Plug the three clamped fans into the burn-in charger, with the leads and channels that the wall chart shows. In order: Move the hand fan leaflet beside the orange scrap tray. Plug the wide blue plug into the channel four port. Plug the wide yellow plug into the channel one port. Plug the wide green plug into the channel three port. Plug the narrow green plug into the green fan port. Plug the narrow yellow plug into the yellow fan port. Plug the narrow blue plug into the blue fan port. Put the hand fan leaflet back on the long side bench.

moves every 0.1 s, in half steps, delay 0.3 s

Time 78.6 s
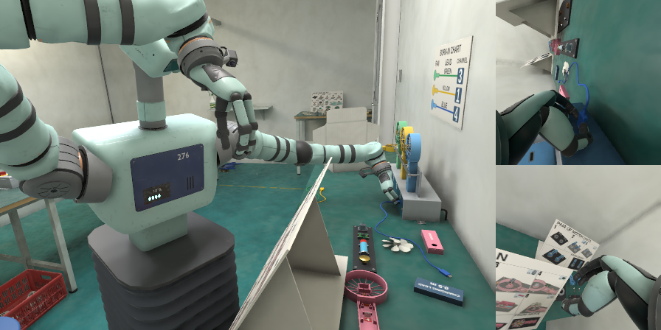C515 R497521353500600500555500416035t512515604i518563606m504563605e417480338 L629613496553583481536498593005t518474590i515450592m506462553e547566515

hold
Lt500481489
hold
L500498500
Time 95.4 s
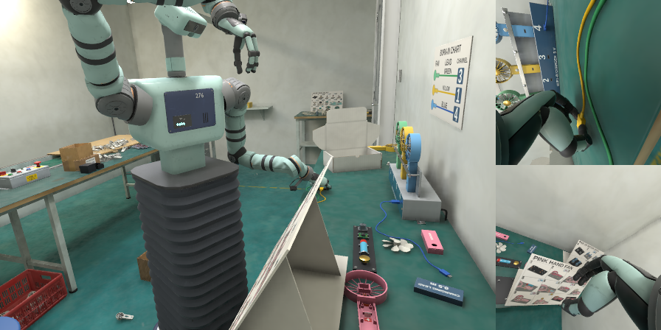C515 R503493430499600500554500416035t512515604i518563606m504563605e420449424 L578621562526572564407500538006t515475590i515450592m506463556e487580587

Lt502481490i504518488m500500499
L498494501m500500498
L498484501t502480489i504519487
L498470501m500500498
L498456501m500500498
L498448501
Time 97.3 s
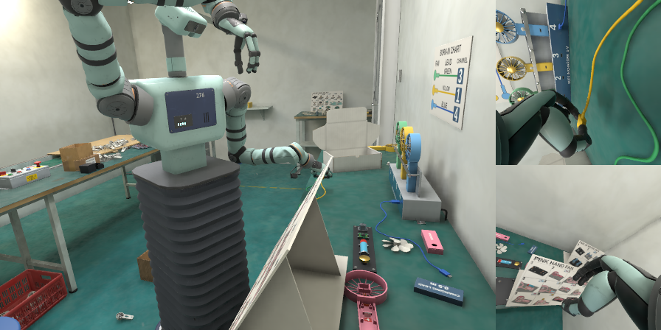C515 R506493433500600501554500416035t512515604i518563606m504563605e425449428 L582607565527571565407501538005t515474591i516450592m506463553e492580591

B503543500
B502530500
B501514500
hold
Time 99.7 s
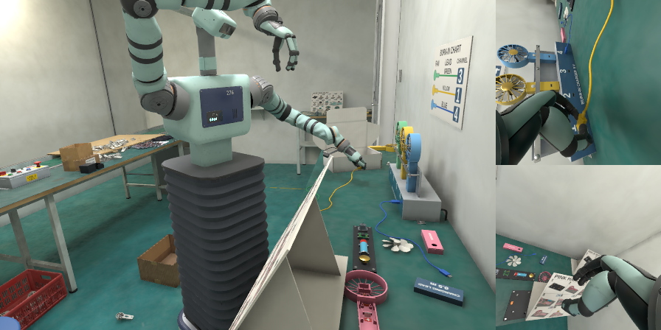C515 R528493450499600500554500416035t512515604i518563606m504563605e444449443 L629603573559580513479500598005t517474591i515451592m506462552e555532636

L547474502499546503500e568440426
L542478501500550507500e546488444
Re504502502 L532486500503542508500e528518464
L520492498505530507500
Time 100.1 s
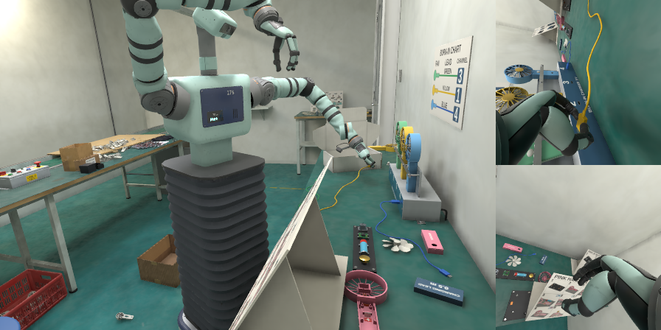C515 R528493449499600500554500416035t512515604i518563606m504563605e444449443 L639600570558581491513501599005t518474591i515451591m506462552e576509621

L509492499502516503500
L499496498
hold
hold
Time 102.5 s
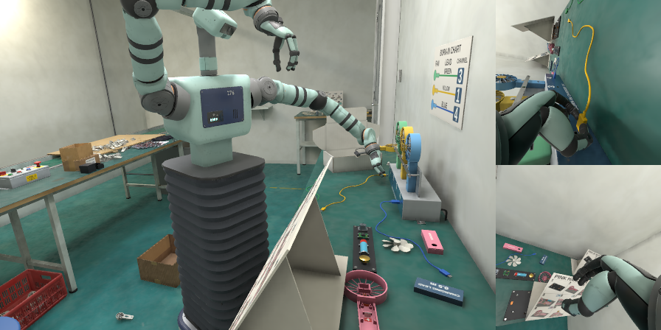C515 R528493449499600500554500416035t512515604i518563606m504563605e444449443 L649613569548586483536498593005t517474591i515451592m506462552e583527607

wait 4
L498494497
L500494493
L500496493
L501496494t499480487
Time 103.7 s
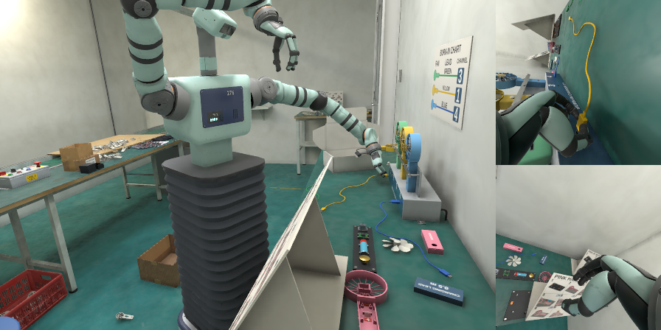C515 R528493449499600500554500416035t512515604i518563606m504563605e444449443 L650613568548586483536498593005t516474591i515450592m506462552e583527606

L505496497
L505494497500500500500
L505494497
hold
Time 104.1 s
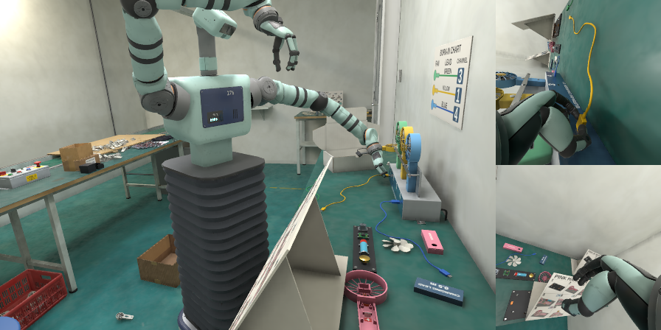C515 R528493449499600500554500416035t512515604i518563606m504563605e444449443 L650613568548586483536498593005t514474591i515450593m506462552e584528605

hold
L503498498
hold
hold
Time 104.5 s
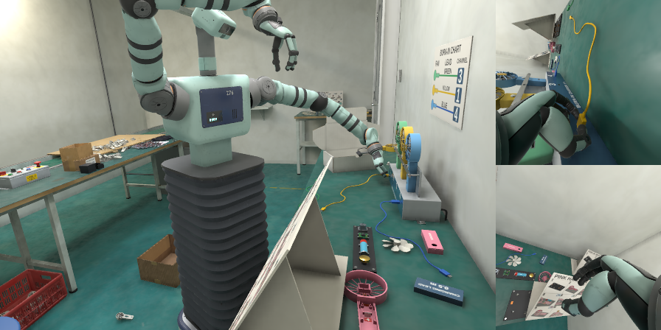C515 R527493450499600500554500416035t512515604i518563606m504563605e444449443 L651612567548586483536498593005t514474590i516450593m506462552e584529604

hold
L497496499
L492496503
L492498506
L495496506t503481489i504520486
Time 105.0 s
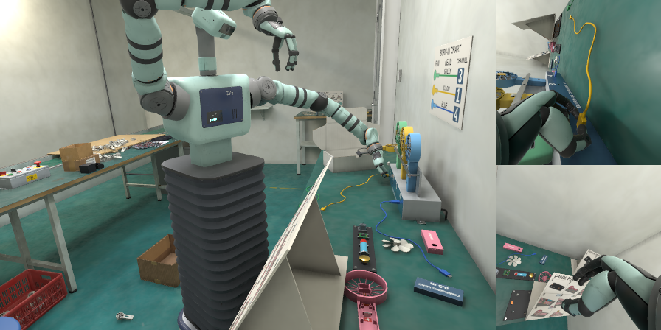C515 R527493450499600500554500416035t512515604i518563606m504563605e444449443 L651612567548586483536498593005t514474590i516450593m506462552e584528605

L499494503
L504494499
L505496497
L505496497
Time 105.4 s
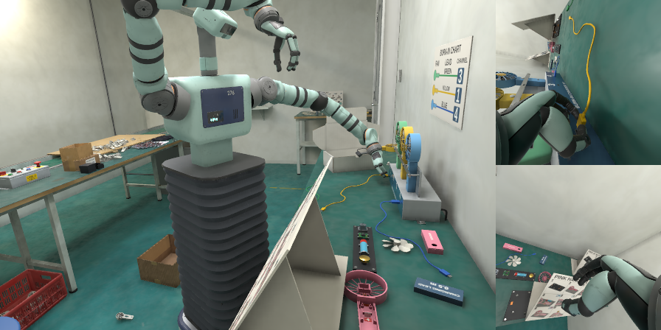C515 R528493449499600500554500416035t512515604i518563606m504563605e444449443 L650613568548586483536498593005t514474591i515450593m506462552e584528606

hold
hold
hold
hold
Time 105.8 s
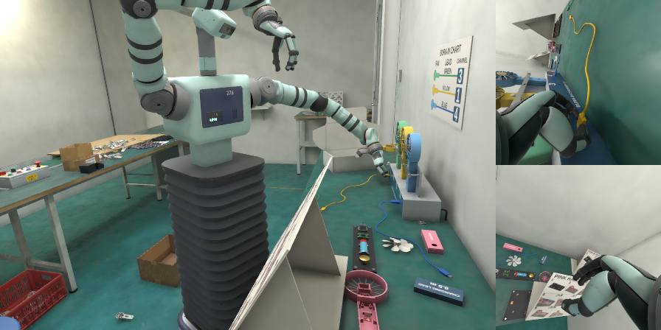C515 R527493449499600500554500416035t512515604i518563606m504563605e444449443 L651612568548586483536498593005t515474591i515450593m506462552e584529604

hold
L507498500
L512498497
L516498499502506499500
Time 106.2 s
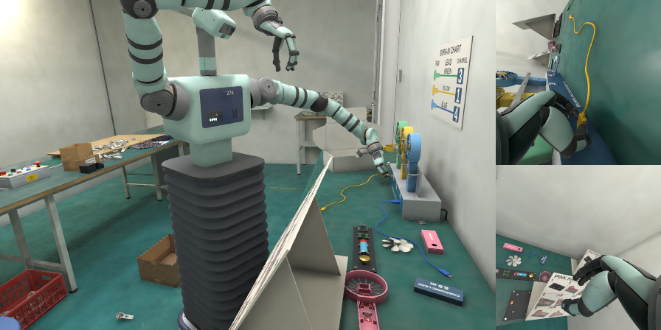C515 R528493449499600500554500416035t512515604i518563606m504563605e444449443 L651613568548586483536498593005t515474591i515450593m506462552e584529604

L516500499500510500500
L513500498500496500500
L512500497502482499500
L511498498502490499500
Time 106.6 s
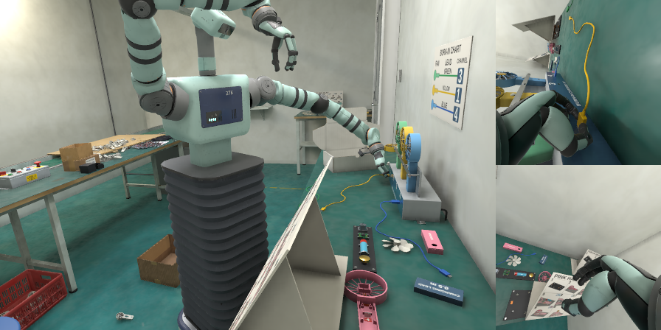C515 R527493449500600500554500416035t512515604i518563606m504563605e444449443 L652613567547586482539498592005t517474590i515450593m506462552e585531602

L508498502500504500500
hold
L506496501
hold
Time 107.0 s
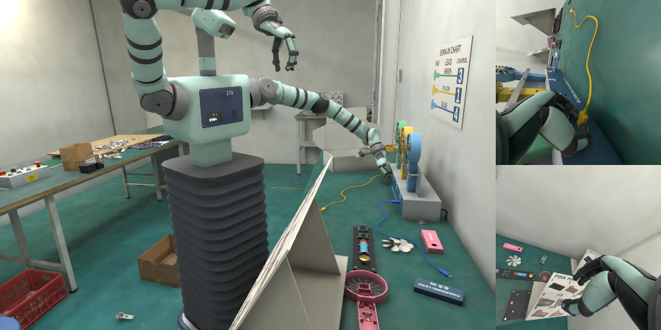C515 R527493449499600500554500416035t512515604i518563606m504563605e444449443 L654613567548587484535498594005t517474590i515450593m506462552e585532601

Lt498482490i504520485
L500498500500500500500
hold
hold
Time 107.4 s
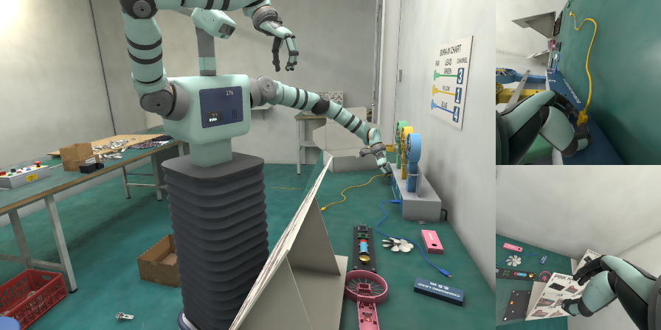C515 R527493449499600500554500416035t512515604i518563606m504563605e444449443 L654613567547587484536498593005t517474590i515450593m506462552e585532600

hold
L497496499
hold
hold
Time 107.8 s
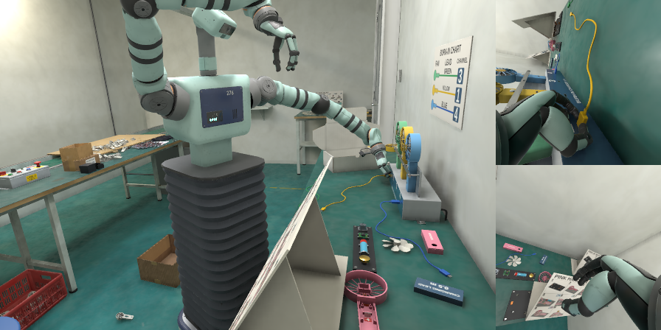C515 R528493449499600500554500416035t512515604i518563606m504563605e445449443 L654613567547587483536498593005t517474590i515450593m506462552e585532601

hold
L497496499
hold
hold
hold
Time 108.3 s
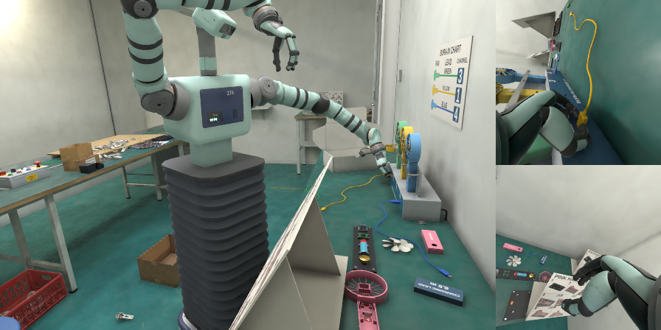C515 R528493449499600500554500416035t512515604i518563606m504563605e444449443 L653613567547587484536498593005t516474590i515450593m506462552e585531601

hold
Lt499489495i502512492
Lt500499500i500501500
Lt500501500i500499500
Lt500502500i500498500
Lt500503500i500498500
Lt500503500i500497500
Lt499508501i499491499m500501503
Lt498505500m500501505
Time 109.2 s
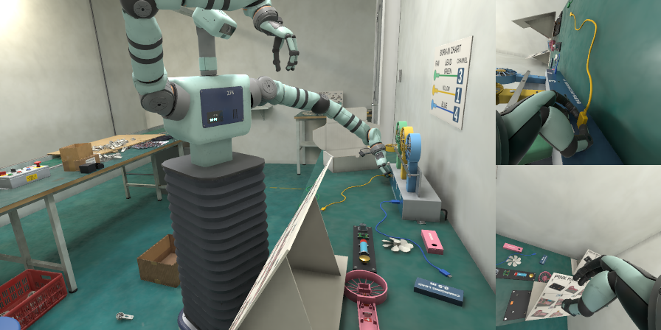C515 R528493449499600500554500416035t512515604i518563606m504563605e444449443 L653613567547587484536498593008t516476591i516448593m506462552e585531601

Lt498502500i499495499
Lm499500505
Lm499500505
hold
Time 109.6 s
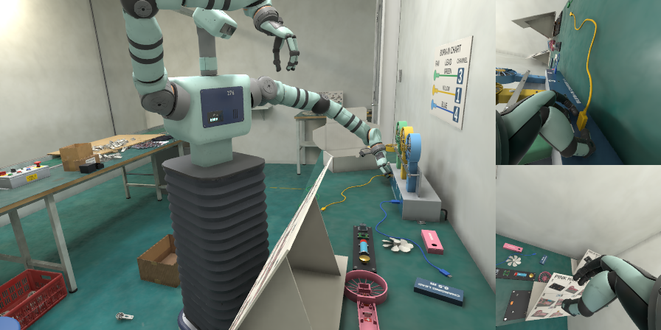C515 R528493449499600500554500416035t512515604i518563606m504563605e444449443 L654613567547587484536498593018t515482591i515441592m506463556e585531601

L492486503m500500503
L483464507497500499500
L463446506497504502500
L434440492499514506500
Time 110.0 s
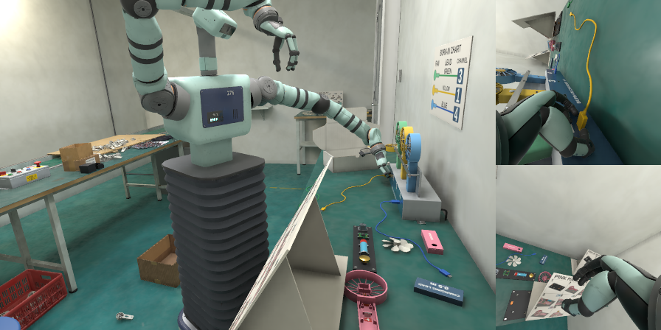C515 R528493449499600500554500416035t512515604i518563606m504563605e444449443 L653613567547587484536498593017t514481591i514440592m505463561e585531601

L414448470503524508500
L405470446505534511500
L404490430506540513500
L405496425507544514500
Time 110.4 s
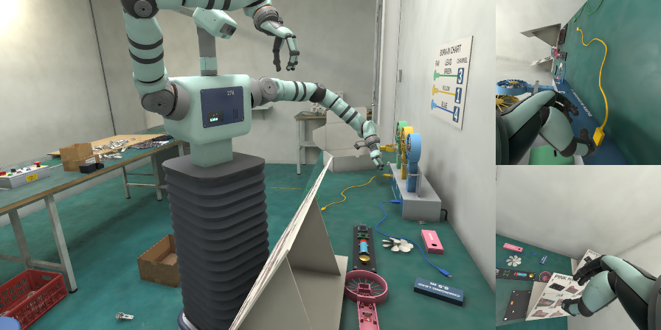C515 R528493450499600500554500416035t512515604i518563606m504563605e444449443 L643602566544587480542499591016t514481591i514440592m505463562e583518610

L403496426509544513500
L403496426511542512500
L403496426511542512500
L403496426511544509500
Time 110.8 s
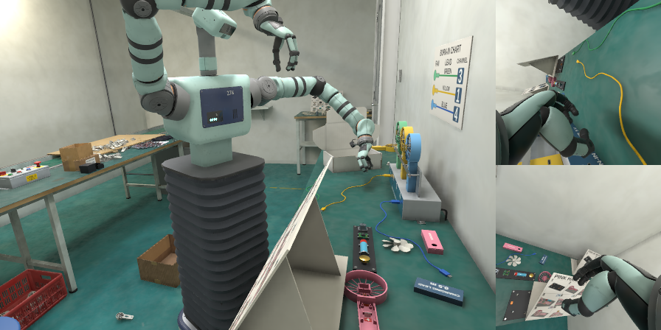C515 R528493449499600500554500416035t512515604i518563606m504563605e444449443 L623601551530592474566499575016t514481591i514440592m505463562e583511610

L402496424513544508500
L402496424513542508500
L403496426513542508500
L403496426513542505500
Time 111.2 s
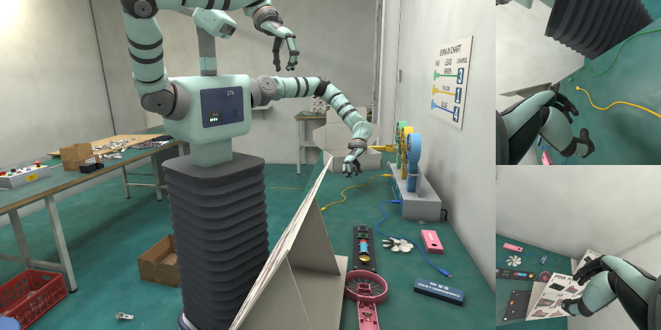C515 R528493449499600500554500416035t512515604i518563606m504563605e444449443 L599601532514596476589499547016t514481591i514440592m505463562e588513601

L403496426514542503500e522522405
L403496426514542503500
L403496426516542501500
L402496424514542500500
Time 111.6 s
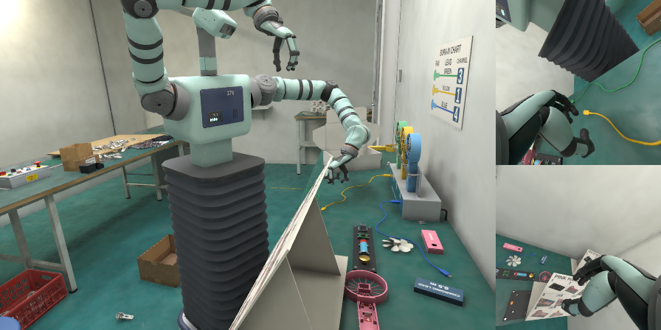C515 R528493449499600500554500416035t512515604i518563606m504563605e444449443 L580601518504598482598500520016t514481591i514440592m505463562e592517590

L402500424513542498500
L403506426513542498500
L420516441511534498500
L454532468506518498500
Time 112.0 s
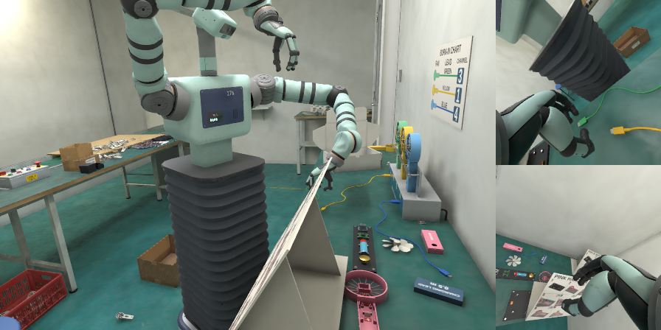C515 R528493449499600500554500416035t512515604i518563606m504563605e444449443 L557601500499600494599500484016t514481591i514440592m505463562e593523558

L482534491502506499500
L497518502
hold
hold
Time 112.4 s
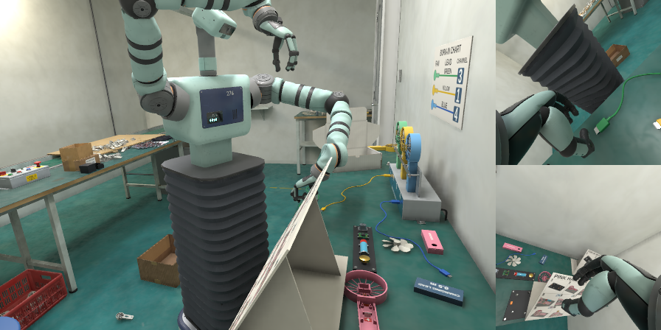C515 R527493449499600500554500416035t512515604i518563606m504563605e444449443 L545607491500600500595500467016t514481591i514440592m505463562e586528541

hold
hold
hold
L497498499
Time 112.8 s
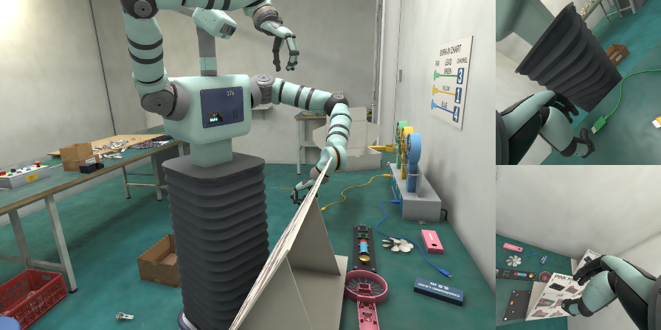C515 R528493449499600500554500416035t512515604i518563606m504563605e444449443 L546608492500600500595500467016t514481591i514440592m505463562e586529541

hold
L498498501
hold
hold
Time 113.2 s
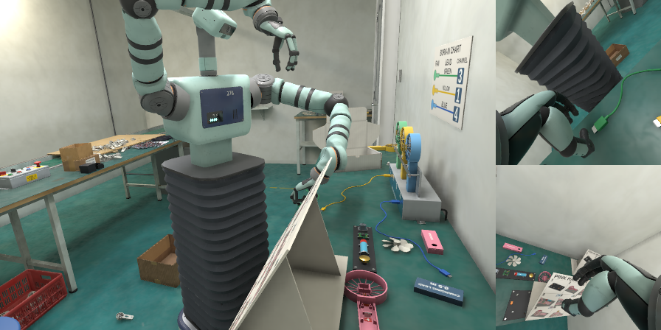C515 R528493449499600500554500416035t512515604i518563606m504563605e444449443 L546608491500600500595500468016t514481591i514440592m505463562e586529541

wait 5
L499506506
L500518510
L499528513
L499532516
L499534513500498500500
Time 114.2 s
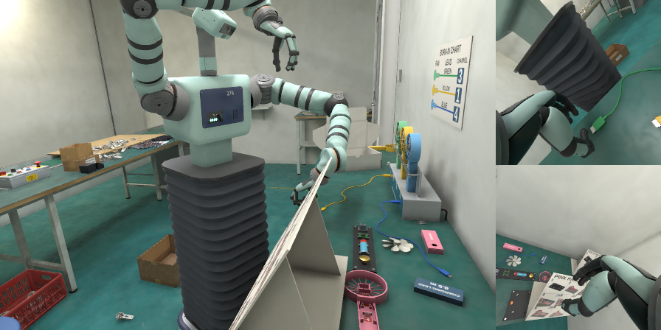C515 R528493449499600500554500416035t512515604i518563606m504563605e444449443 L546610492500600500595500468016t514481591i514440592m505463562e586529541

L498536508
L498528504
L499518503
L498508501
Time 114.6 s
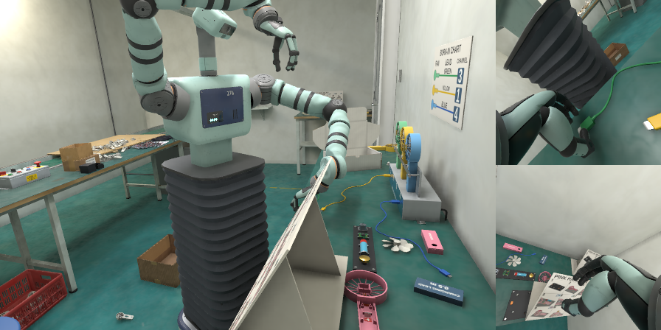C515 R528493449499600500554500416035t512515604i518563606m504563605e444449443 L546619495499600500595501468016t514481591i514440592m505463562e585535542

hold
hold
hold
Lt500495500i500505500
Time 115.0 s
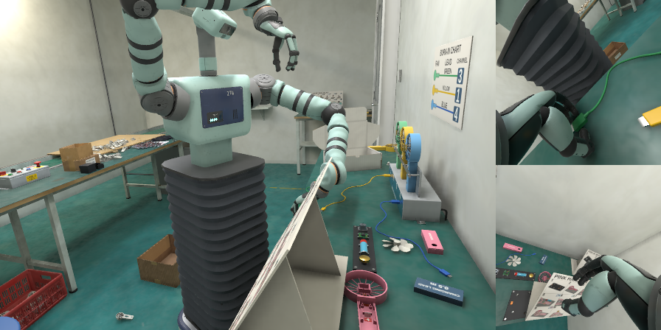C515 R528493449499600500554500416035t512515604i518563606m504563605e444449443 L546622495499600500595501468016t514481591i514440592m505463562e584537542

hold
Li500505500
Li501505500
Li501505500
Lt501499500i501506500
Lt500498500i500506500
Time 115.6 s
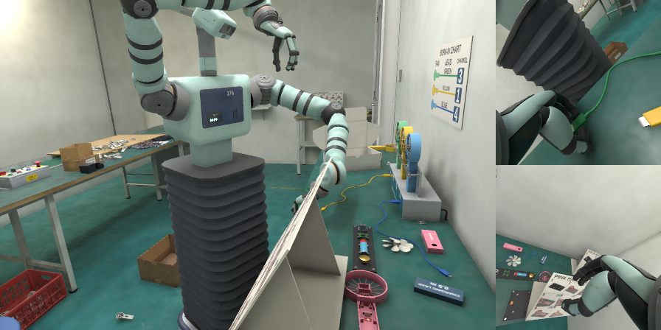C515 R528493449499600500554500416035t512515604i518563606m504563605e444449443 L546622495500600500595500468010t514477591i514445592m505463562e584537542

Lt500501499i500501499
Lt500498498i500502498m500500499
Lt500495497i501504496m500500497
Lt501494498i501505497
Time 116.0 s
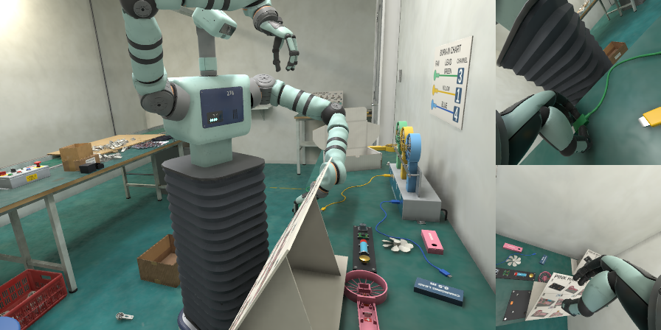C515 R528493449499600500554500416035t512515604i518563606m504563605e444449443 L546621495500600500595500468007t515476591i515450593m505463562e584537542

Lm500500497
Lt500495498i501506497m500500497
Lt500494498
Lm500500497
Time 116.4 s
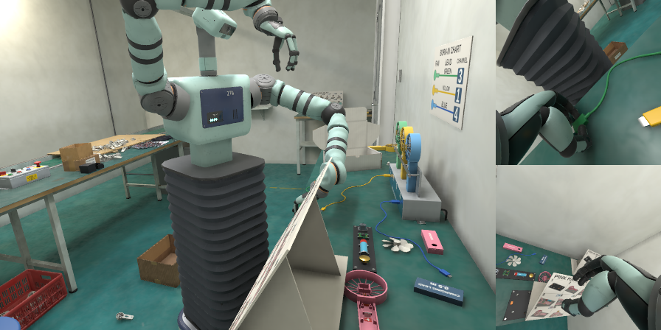C515 R528493449499600500554500416035t512515604i518563606m504563605e444449443 L546622495500600500595500468006t515475590i515450591m505463560e584537542

hold
hold
L498496501489500502500t500496498i501506498m500500498
L498496501475500505500t500497499i501505499m500500498
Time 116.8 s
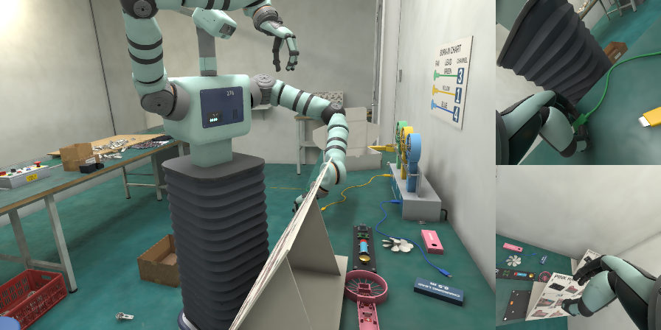C515 R528493449499600500554500416035t512515604i518563606m504563605e444449443 L546622495500600500595500468005t514475590i515450591m505463556e584537542

L499498503464500510500i501504499
L501498504457500515500t500498499
L499498506453500516500m500500501
L498500504451500517500i500503498
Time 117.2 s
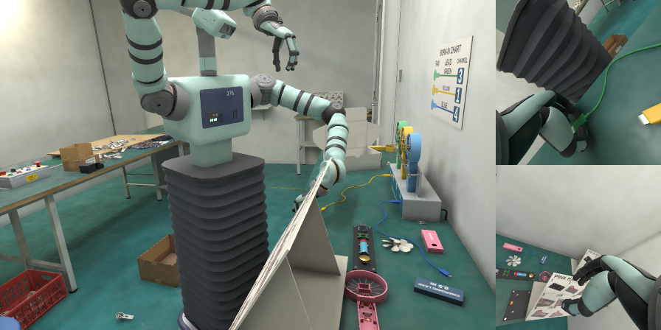C515 R527493449499600500554500416035t512515604i518563606m504563605e444449443 L546621494497599487595499468005t514475590i515450592m505463554e585537546

L499500503451500517500m500500502
L499500503454500515500i500503499
L499500503463498513500t500499499
L499498503474498508500m500500501
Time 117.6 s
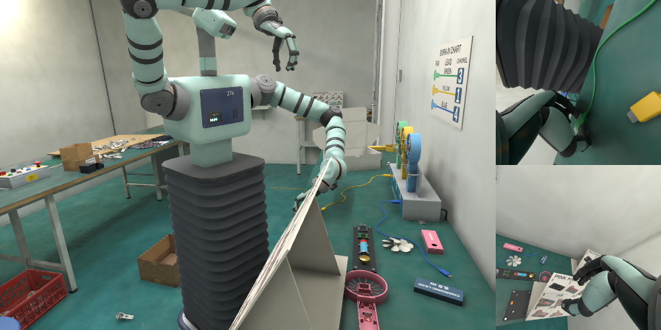C515 R528493449499600500554500416035t512515604i518563606m504563605e444449443 L545621494485588454595500468006t514475590i515450592m505463555e587542562

L498498501485500503500
hold
Lm500500501
hold
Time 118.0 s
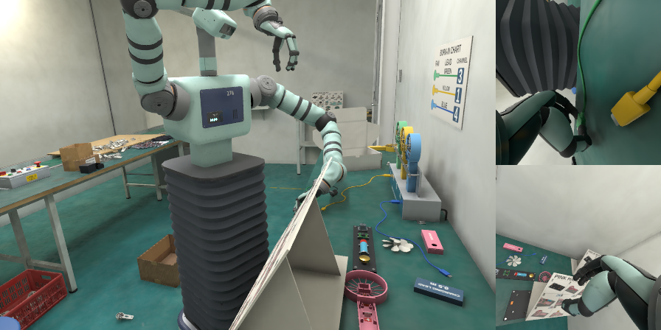C515 R528493449499600500554500416035t512515604i518563606m504563605e444449443 L545621493479572434595499469006t514475590i515450592m505463556e584548574

Lt500497499i501505498
Lt501491496i502510494
Lt502484492i504516490m500500499
Lt502481490i504518488m500500498
L498496501t502480489i504519487
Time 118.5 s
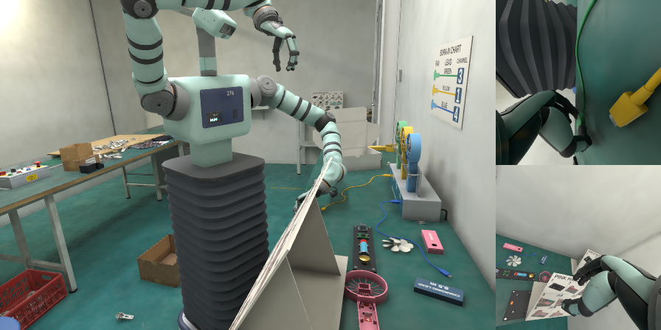C515 R528493449499600500554500416035t512515604i518563606m504563605e444449443 L545621493479572434595499469005t514475590i515450592m505463557e584549574

L498484501501500502500m500500498
L497470499m500499498
L497456499
L497450499498500501500
